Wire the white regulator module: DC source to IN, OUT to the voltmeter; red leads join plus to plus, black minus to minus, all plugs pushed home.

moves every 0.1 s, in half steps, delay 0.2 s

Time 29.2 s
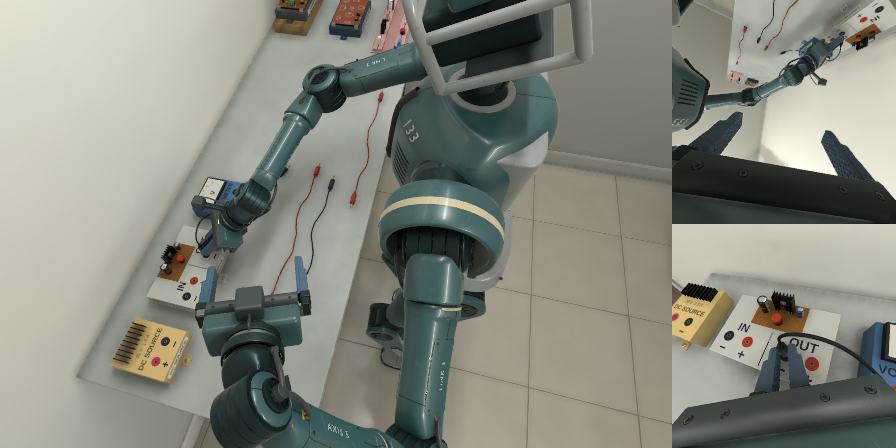C560 R407709359430570482474499597012e485656431 L464628310484541590401492486110e517666250

R502520500
R502518500
R502522500
R500526500
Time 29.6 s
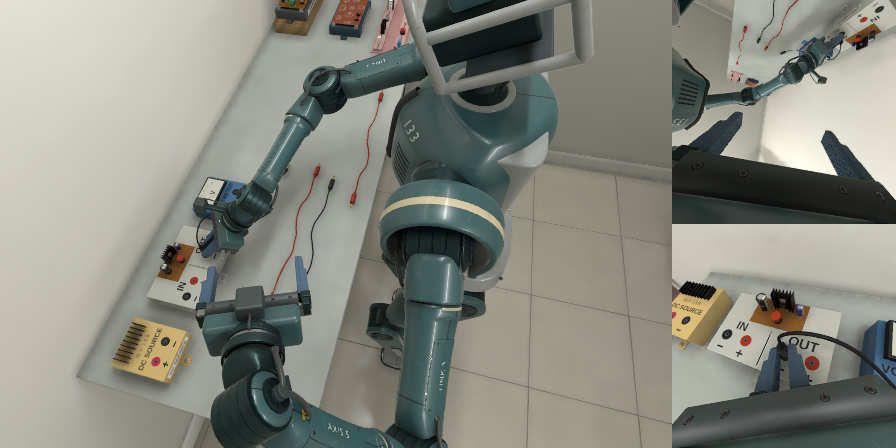C560 R407711359430569482474499597012e485657431 L464628310484541590401492486110e517666250

R500530500
R500534500
R500536500
R502534500
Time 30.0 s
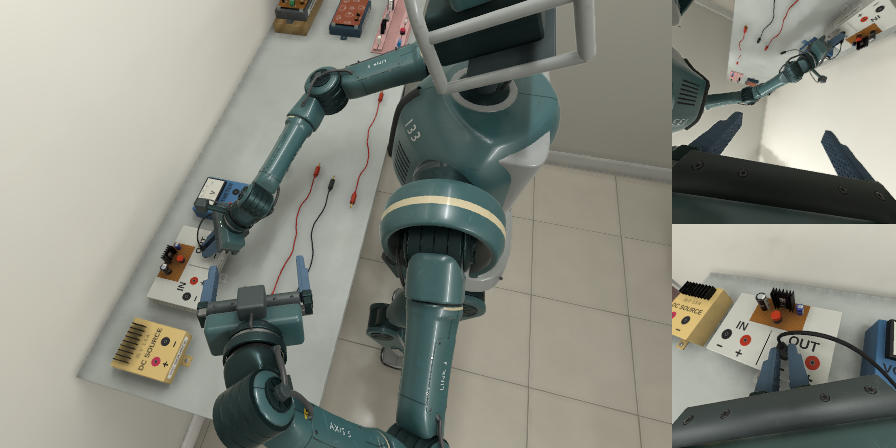C560 R407712359429568482474499597012e485657430 L464628310484541590401492486110e517666250

R502540500
R498504500500500498500
R500504500501500494500
hold
